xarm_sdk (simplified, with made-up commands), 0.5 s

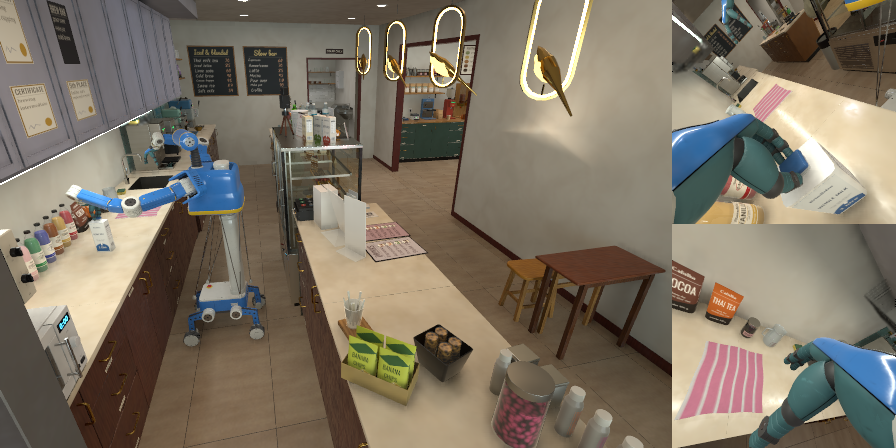R 473 -407 402, 1 0 -100, 86 -51 1, 96, tips 15 -12 123, 21 106 124, 4 106 125. L 643 233 231, 1 0 -100, 6 100 0, 24, tips 16 -26 125, 22 -65 126, 4 -65 125. Base. Camera -513 2469 1099, -14 -90 -41, -99 16 0
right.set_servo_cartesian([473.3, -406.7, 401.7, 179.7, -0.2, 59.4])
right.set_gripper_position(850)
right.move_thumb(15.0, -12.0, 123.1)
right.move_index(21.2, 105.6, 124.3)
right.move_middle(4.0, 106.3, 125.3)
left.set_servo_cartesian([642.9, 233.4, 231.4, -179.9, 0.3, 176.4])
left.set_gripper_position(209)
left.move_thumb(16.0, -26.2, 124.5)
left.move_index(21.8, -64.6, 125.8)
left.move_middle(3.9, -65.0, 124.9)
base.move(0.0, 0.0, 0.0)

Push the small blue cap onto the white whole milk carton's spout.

right.set_servo_cartesian([475.7, -406.3, 400.8, 179.8, -0.1, 59.4])
left.set_servo_cartesian([644.7, 233.9, 213.2, -180.0, 0.0, 176.4])
left.set_gripper_position(75)
left.move_thumb(19.2, -61.9, 110.6)
left.move_index(20.0, -41.1, 116.7)
left.move_middle(4.6, -54.5, 121.2)
base.move(0.0, 0.2, 0.0)
